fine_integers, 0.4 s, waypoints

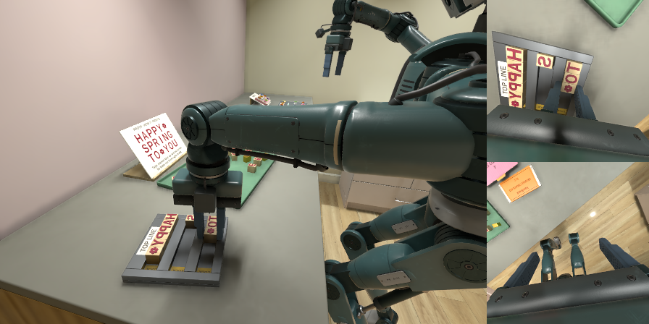R 393 -136 277, 0 0 -100, 0 -100 0, 110. L 315 562 32, 1 0 -100, -79 -62 -1, 25. Base. Camera 60 784 338, 57 -70 -43, -77 -64 3
39346,-13570,27693,31411,7,10,11000,31464,56193,3155,-28183,13740,-93,2518,0,0,0

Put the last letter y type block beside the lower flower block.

39365,-13561,27684,31410,7,6,11000,31516,56150,3384,-28187,13729,-116,3776,-17,-9,0
